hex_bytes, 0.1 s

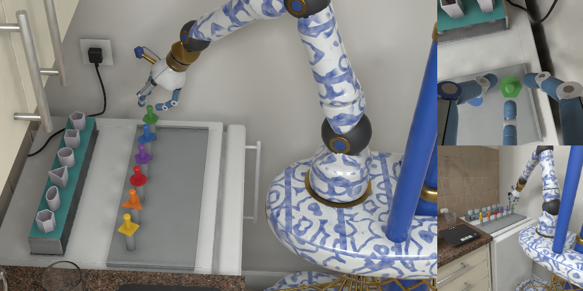R -181 1094 1368, -50 86 13, 64 26 72, 38, tips 0 -26 146, 24 14 147, -24 14 147. Base. Camera 2091, 0 68 74, 100 0 0

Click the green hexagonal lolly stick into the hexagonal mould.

7CD820866800800800CBD8008008007F57FD7F380B7F67F3800800800
